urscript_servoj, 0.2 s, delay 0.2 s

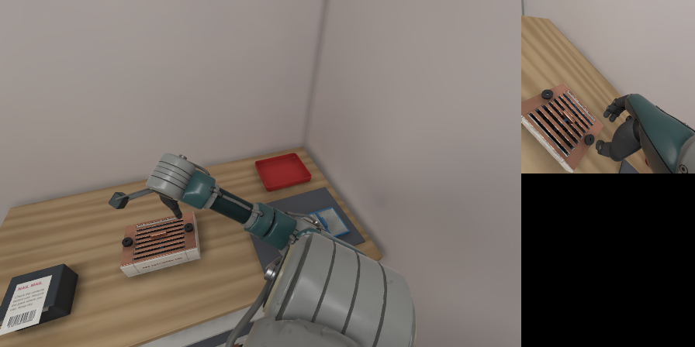R joints 8 38 4 123 16 -100 42, 470 -344 179, -1 -1 -100, 83 -56 0, 44, tips 15 17 124, 24 76 125, 6 76 125, -10 40 66, -21 39 60. Torso joints 747. Base. Head -64 44. Camera 88 -79 693, 31 -65 -69, -90 -43 0
servoj([0.1351, 0.6549, 0.0661, 2.1418, 0.2814, -1.7476, 0.7377])
rq_move(139)
set_thumb([0.015, 0.017, 0.124])
set_index([0.024, 0.076, 0.125])
set_middle([0.006, 0.076, 0.125])
set_ring([-0.010, 0.040, 0.066])
set_little([-0.021, 0.039, 0.060])
set_torso([0.747])
set_base([0.000, 0.000, 0.0000])
set_head([-1.1248, 0.7637])

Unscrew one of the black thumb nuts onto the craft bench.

servoj([0.1606, 0.5987, 0.0155, 2.1152, 0.1401, -1.8144, 0.8686])
rq_move(138)
set_thumb([0.015, 0.017, 0.125])
set_index([0.023, 0.076, 0.126])
set_little([-0.021, 0.040, 0.060])
set_base([0.000, 0.000, -0.0003])
